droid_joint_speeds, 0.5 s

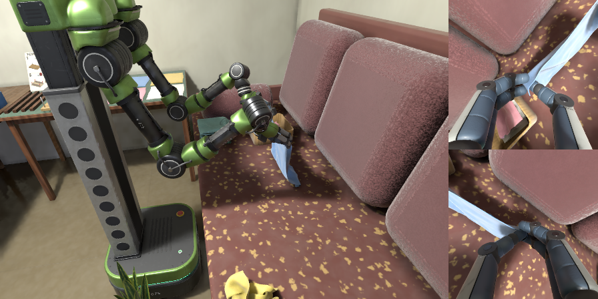R joints 10 16 112 38 -110 43, 645 -223 911, 75 8 -65, 47 -75 46, 0, tips 0 -2 143, 12 1 146, -12 2 147. L joints -15 20 107 30 -106 48, 641 9 910, 71 -22 -67, -65 -58 -50, 0, tips 0 12 146, 12 1 139, -12 0 140. Torso joints 519. Base. Camera 322 -1043 1454, 9 83 -55, 99 -14 -5

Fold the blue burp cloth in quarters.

[0.03, -0.27, 0.13, -0.02, -0.03, -0.03, 1.00, 0.000, 0.000, 0.000, 0.000, 0.000, 0.000, 0.000, 0.000, 0.000, -0.04, -0.26, 0.12, 0.04, 0.02, 0.05, 1.00, 0.000, 0.000, 0.000, 0.000, 0.000, 0.000, 0.000, 0.000, 0.000, 0.000, 0.000, 0.000, 0.000]
